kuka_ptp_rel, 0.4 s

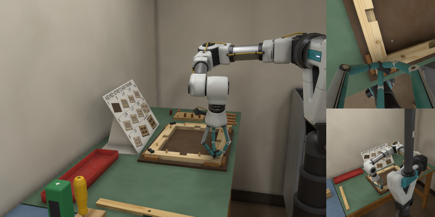R joints 87 24 -103 109 -99 93 52, 377 -59 61, 0 -26 -96, -82 -55 15, 8, tips 0 -9 199, 9 6 199, -10 6 199. Torso joints 419. Base. Camera 446 1044 556, 11 -96 -27, -99 -11 -2

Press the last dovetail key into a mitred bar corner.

PTP_REL {A1 -0.45, A2 -0.23, A3 -0.38, A4 -0.29, A5 -0.71, A6 -0.48, A7 -0.91}
GRIP(0.0)
